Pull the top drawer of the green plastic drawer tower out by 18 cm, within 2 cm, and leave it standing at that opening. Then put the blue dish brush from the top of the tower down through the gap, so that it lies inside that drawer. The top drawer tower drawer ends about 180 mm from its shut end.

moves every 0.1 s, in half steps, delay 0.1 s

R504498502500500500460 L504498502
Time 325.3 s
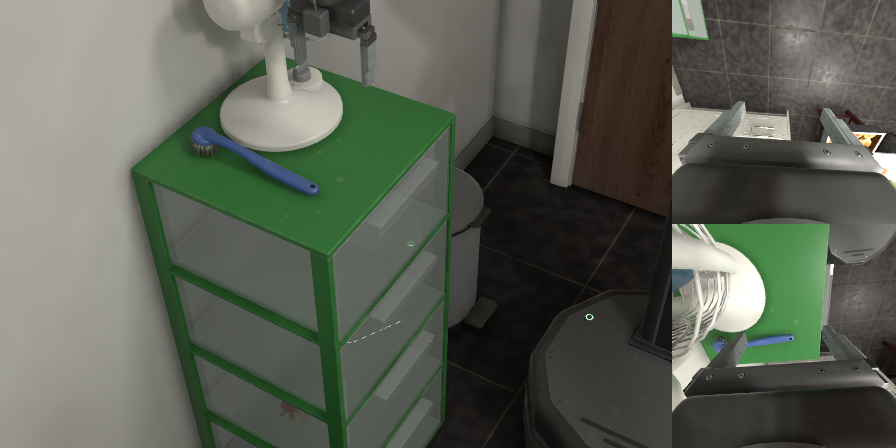C543 R488708558500600500584500446110e512640626 L605725394500600500584500446110e650685451

R506502498500500506460
R510510491498500515460
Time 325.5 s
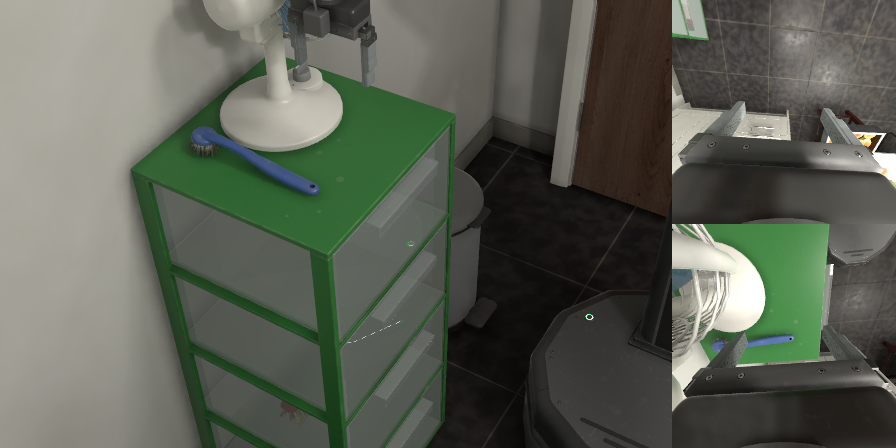C543 R488708557500600500584500446110e512640626 L605725395500600500584500446110e650685451

R518520481496498525500 L503500500
R524530473492496531500
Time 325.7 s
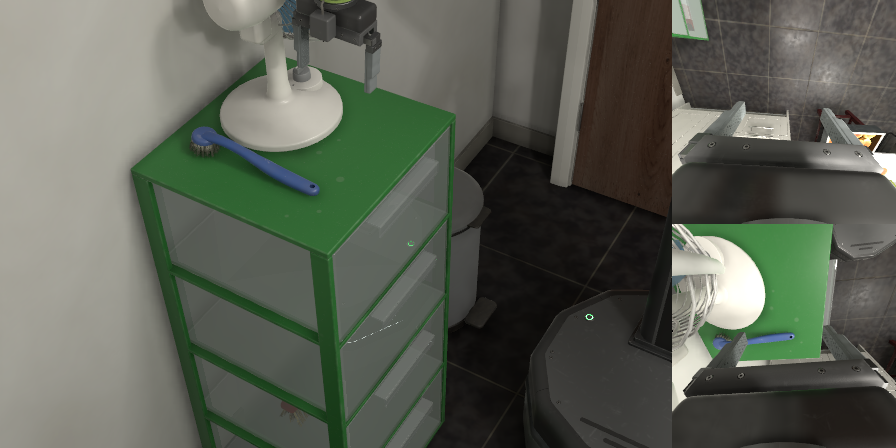C543 R489710556492600499584506446106e513643626 L605725395500600500584500446110e650685451

R528536465489494533460
R529540461489492533460
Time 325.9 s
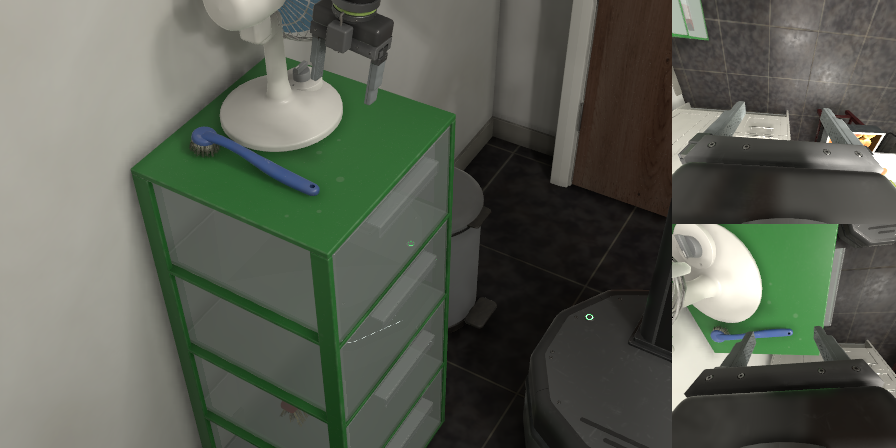C543 R491714552480598496584515447077e515652627 L605725394500600500584500446110e650685451

R531540459494492529500
R534542460498496525500
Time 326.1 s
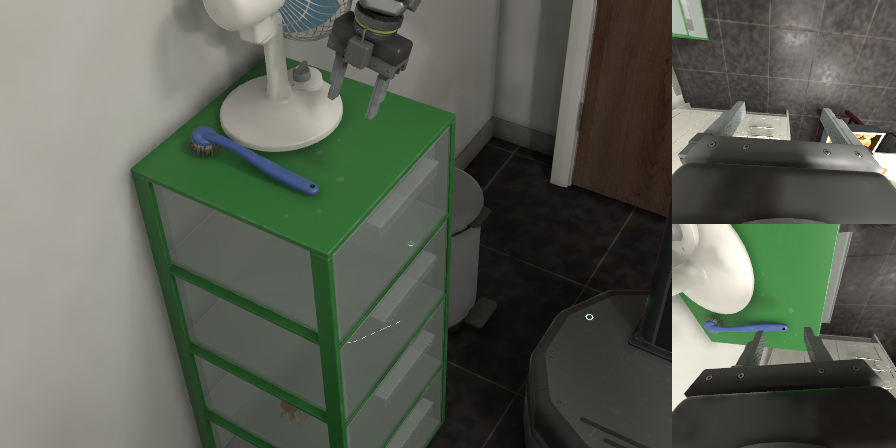C543 R494719548469595492583523449049e522668625 L605725394500600500584500446110e650685451

R535546458501498523500
R537546460507502520500
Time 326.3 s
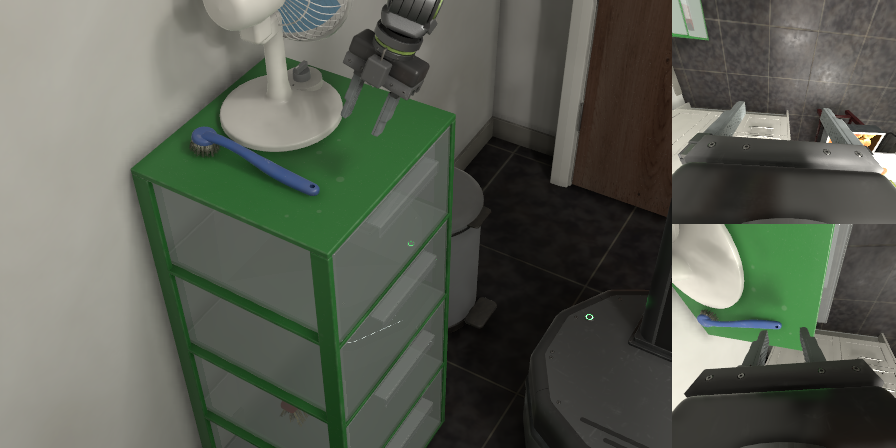C543 R498724543460591491581530450045e532685620 L605725394500600500584500446110e650685451

R536546465513506518500
R534544470516510515500
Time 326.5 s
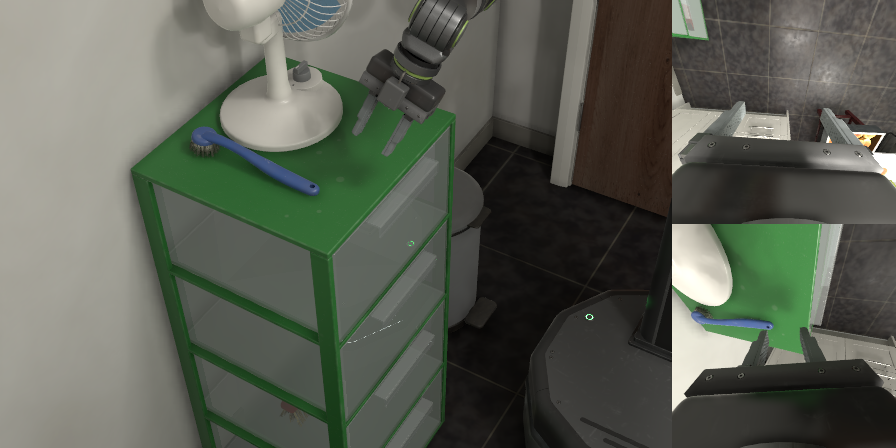C543 R502729538454589495578538450045e546700610 L605725394500600500584500446110e650685451

R531544472520514514500
R527542476526516514500
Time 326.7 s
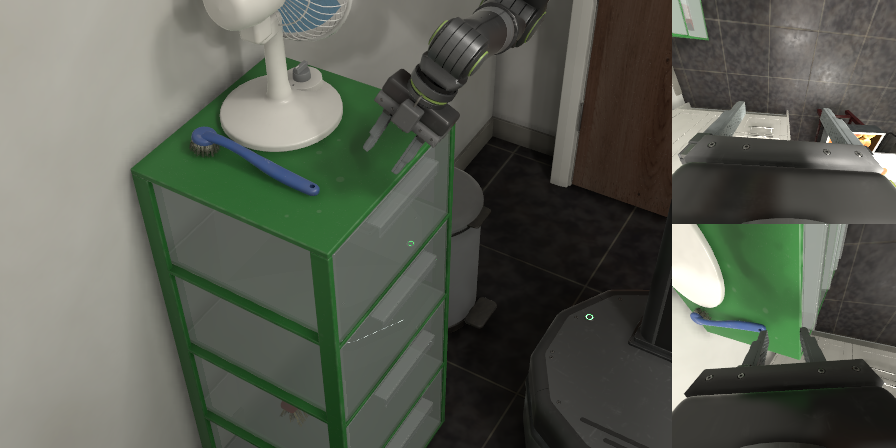C543 R505734535450586503574545450045e559710599 L605725394500600500584500446110e650685451

R524538482529516515500
R522534486530516516500
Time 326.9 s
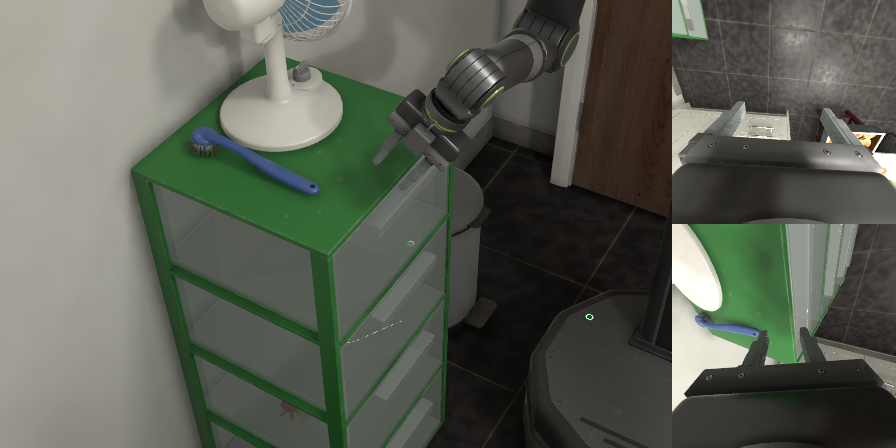C543 R508739532446583515568553450045e571715587 L605725394500600500584500446110e650685451

R516530488529516517500
R512526489529514517500
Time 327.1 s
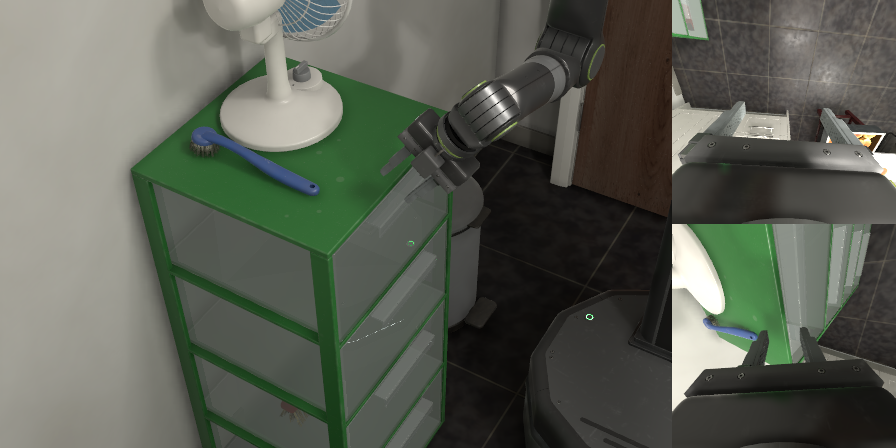C543 R510743530443577528562563453045e580716577 L605725394500600500584500446110e650685451

R509522492529512520500
R508520491528510523500
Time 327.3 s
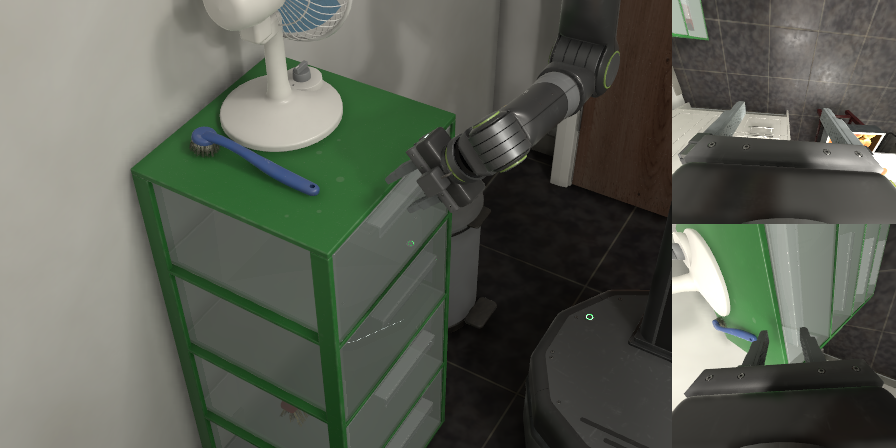C543 R511746529439569539555572458045e584716570 L606725394500600500584500446110e650685451

R508520491527506524500
R506518489525504526500
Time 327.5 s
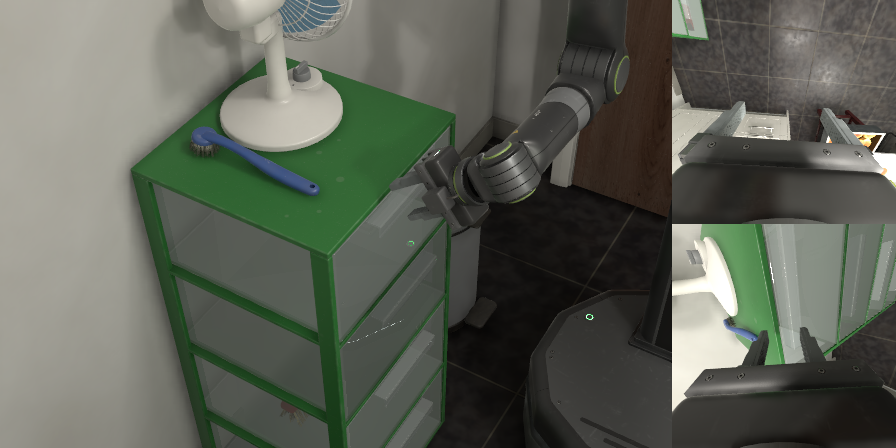C543 R512748528435559548547581464045e586715565 L606725394500600500584500446110e650685451

R506518492524502527500
R505516493524500527500
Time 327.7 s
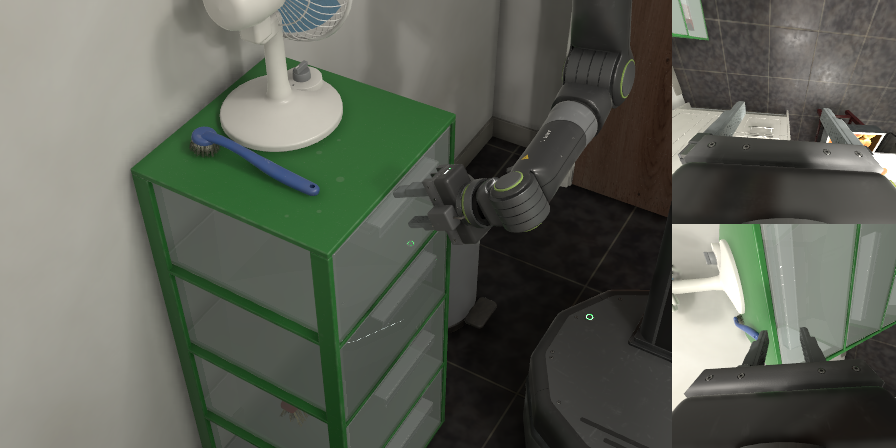C543 R513750526430547555538588472045e588715561 L606725394500600500584500446110e650685451

R502516496522498528500
R502516496520496528500
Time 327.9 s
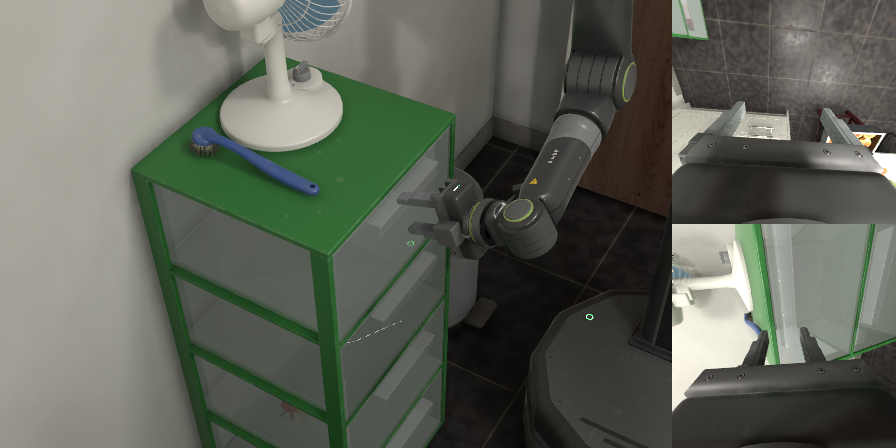C543 R513752526426533558528594481045e587714557 L606725394500600500584500446110e650685451

R501516499517494528500
R503514503517492528500
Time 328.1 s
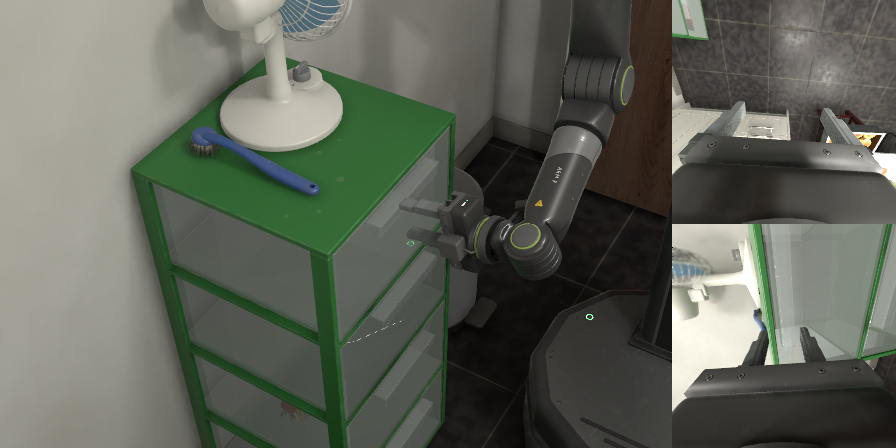C543 R513754525422520559517598489045e586713554 L606725394500600500584500446110e650685451

R501510504516492524500
R500508506510492518500
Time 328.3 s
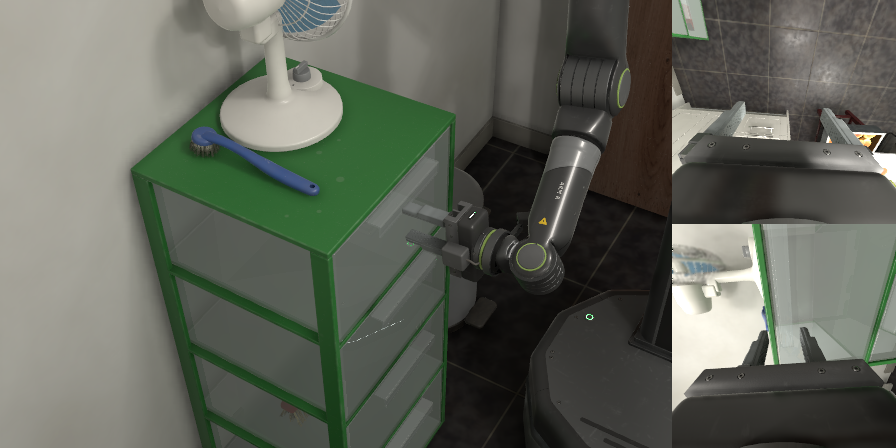C543 R513756525418508557507600496045e584713552 L606725394500600500584500446110e650685451

R500504506505494512500
hold
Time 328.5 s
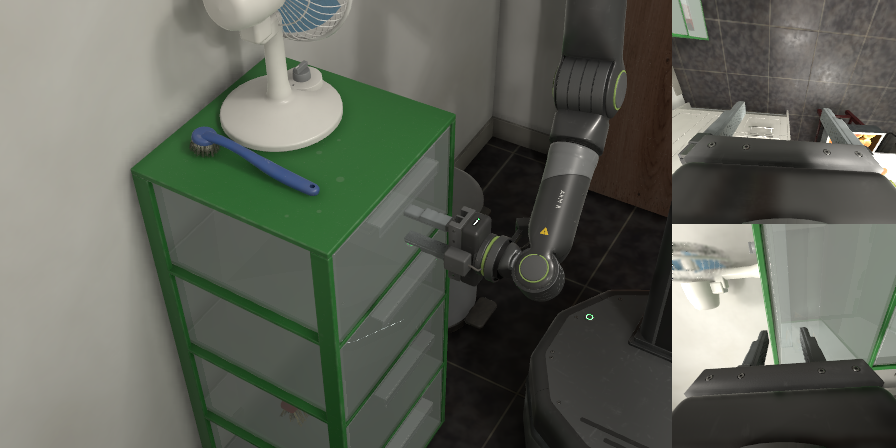C543 R513757525416501555501600500045e582712550 L606725394500600500584500446110e650685451

hold
hold
hold
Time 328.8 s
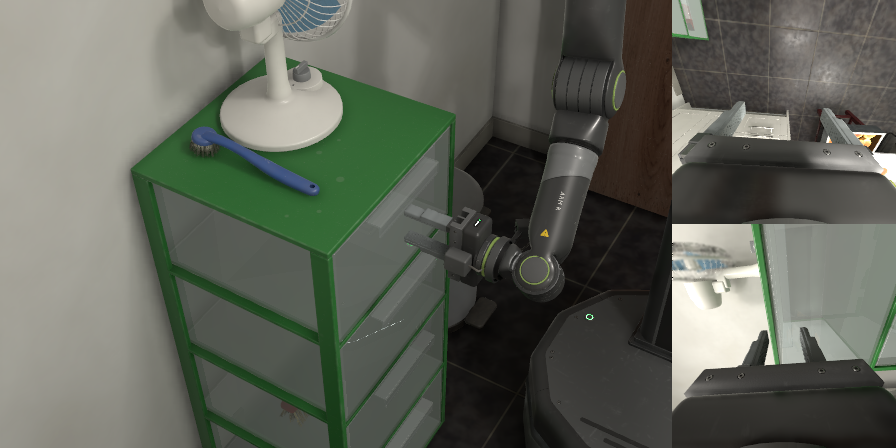C543 R513757525416500555500600500045e582712550 L606725394500600500584500446110e650685451

hold
R501498504
hold
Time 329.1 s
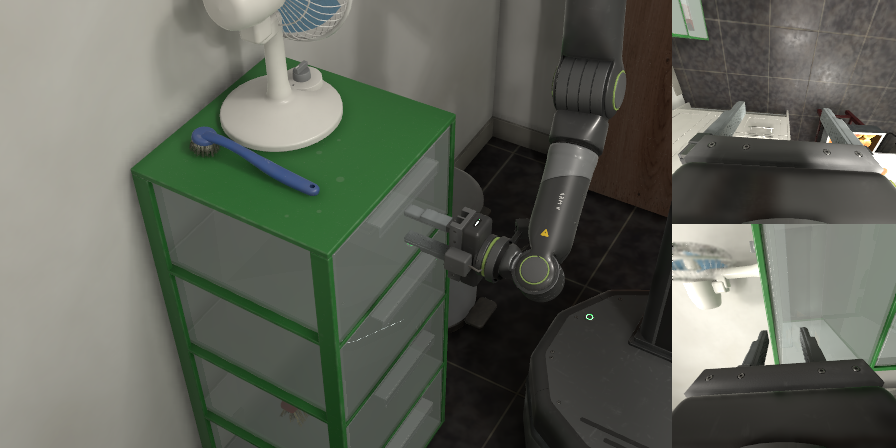C543 R513757526416500555500600500045e582712550 L606725394500600500584500446110e650685451

hold
R498500504
R484500512
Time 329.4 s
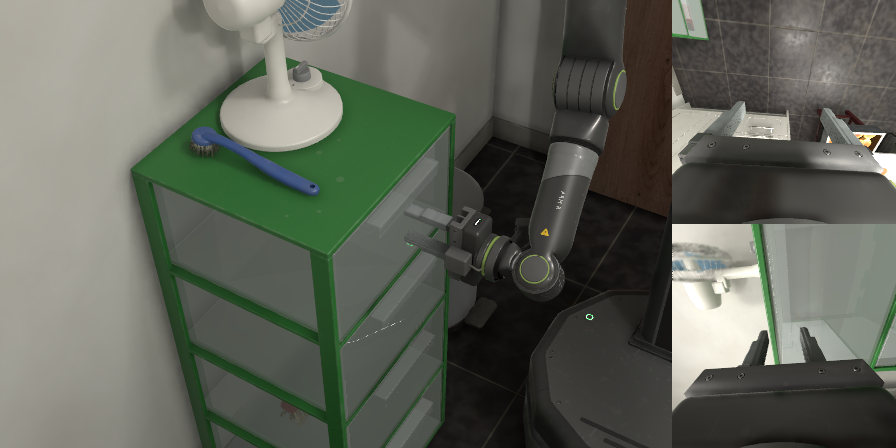C543 R513756526416500555500600500045e582712550 L606725394500600500584500446110e650685451

R471500518
R468502521
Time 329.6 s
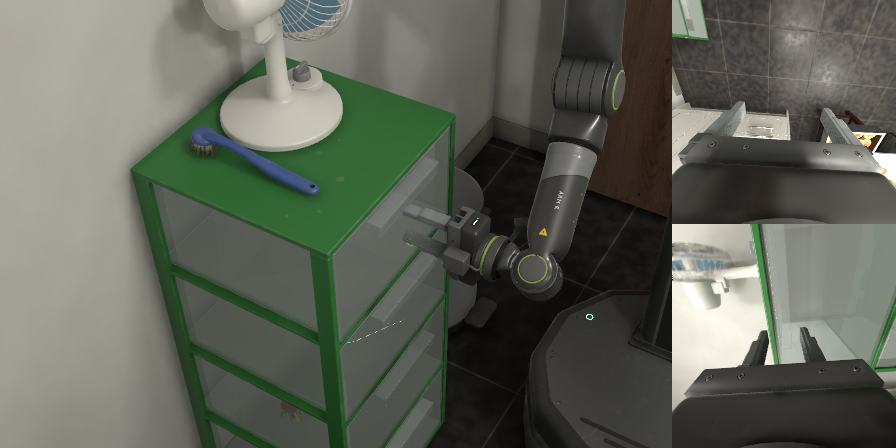C543 R512757527416500555500600500045e581713551 L606725394500600500584500446110e650685451

R472502520500500500460
R479498516500500500460
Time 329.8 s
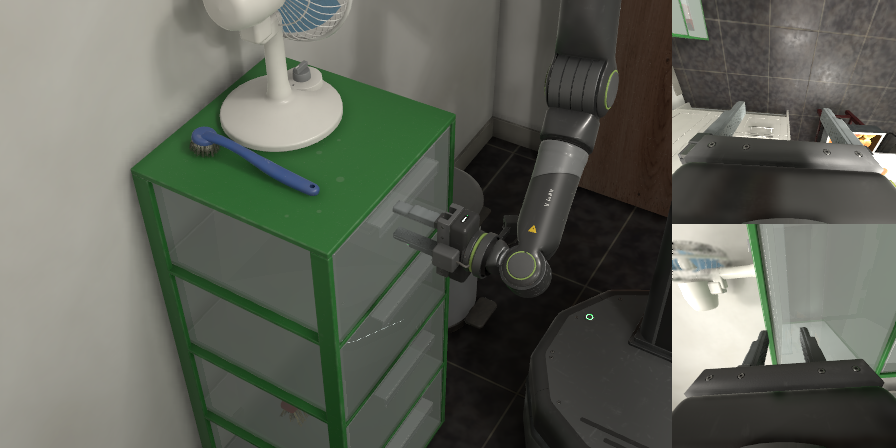C543 R508757529416500555500600500045e579713552 L606725394500600500584500446110e650685451

R487498512500500500460
R492498509
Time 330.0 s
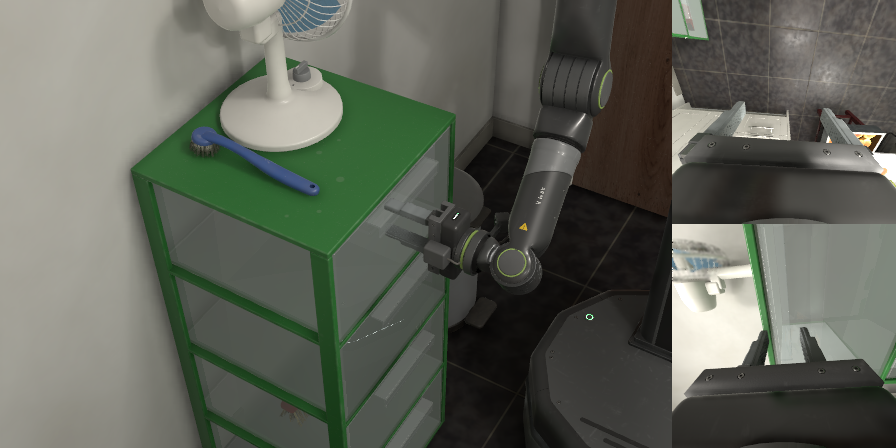C543 R506757530416500555500600500045e578713553 L605725394500600500584500446110e650685451

R498498504500500500465
hold
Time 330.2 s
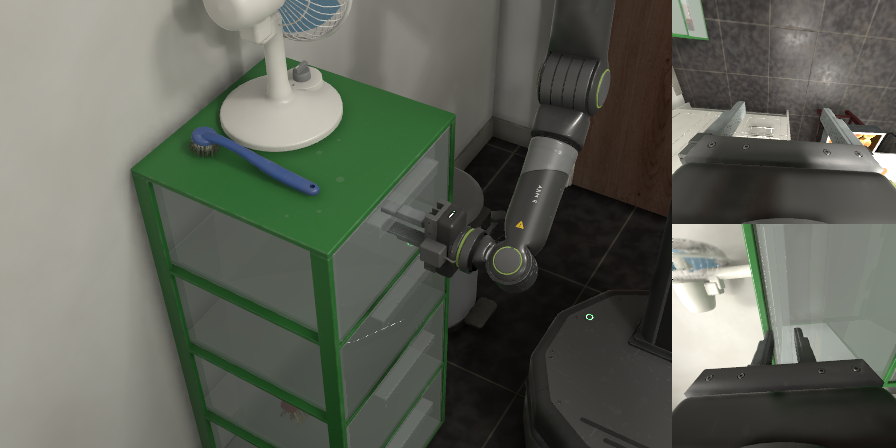C543 R505757531416499555499600500024e577713554 L606725394500600500584500446110e650685451

L500498503
hold
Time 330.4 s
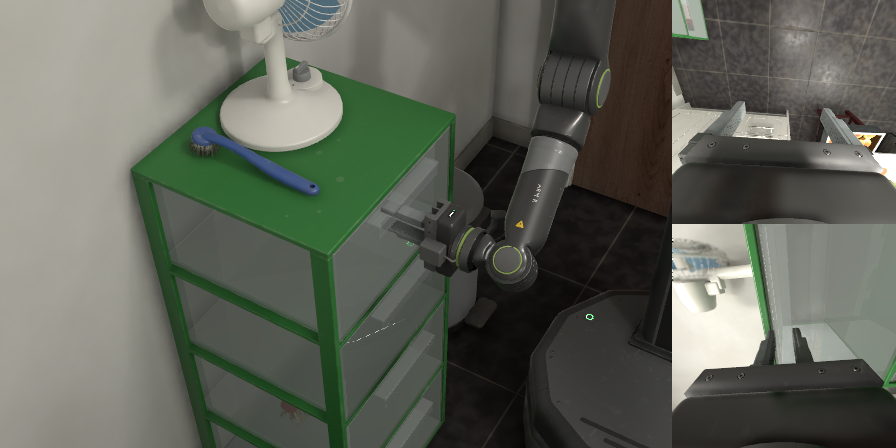C543 R505757531416500555500600500024e577713554 L606725394500600500584500446110e650685451

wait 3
R510502496
R520502490
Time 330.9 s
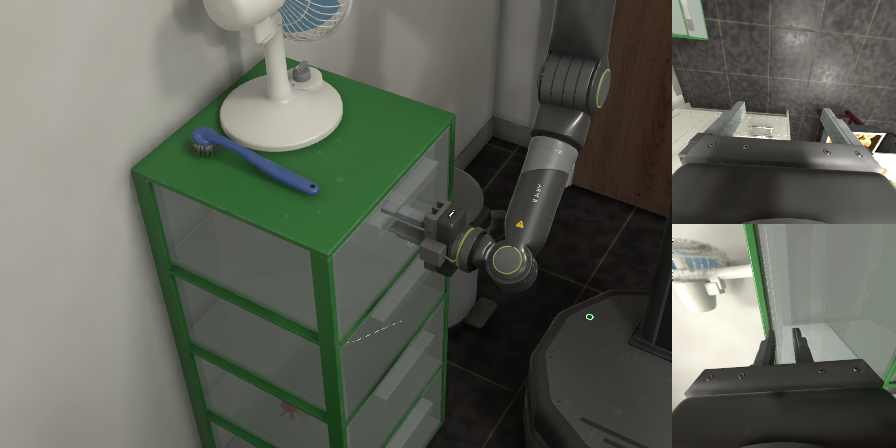C543 R505757531416500555500600500024e577713554 L606725394500600500584500446110e650685451

R532502482
R543502476
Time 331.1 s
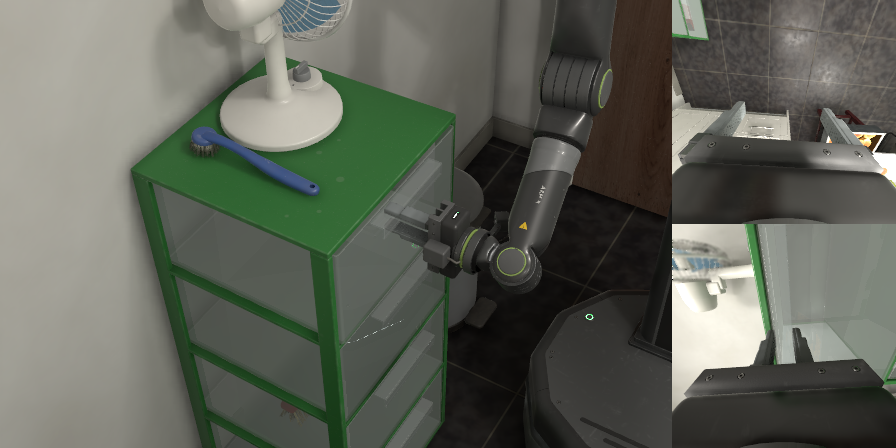C543 R507757530416499555500600500024e578713553 L605725394500600500584500446110e650685451

R544502474
R540502478 L501498501
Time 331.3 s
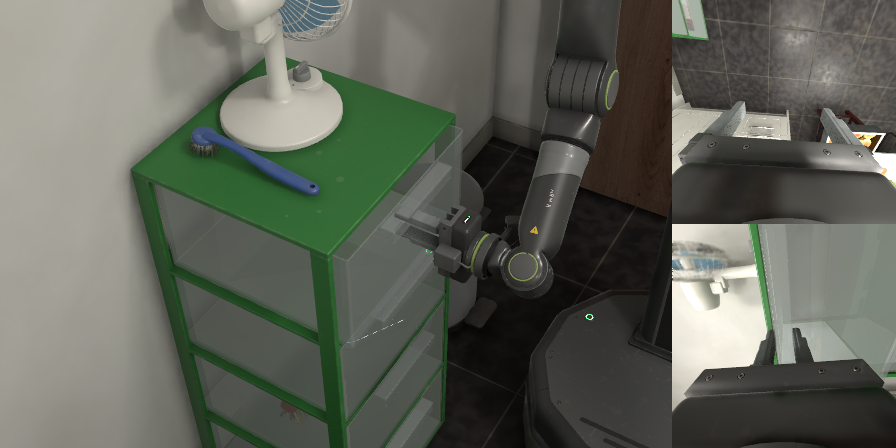C543 R511757527416499555499600500024e580713551 L606725394500600500584500446110e650685451

R529502485
R520502490
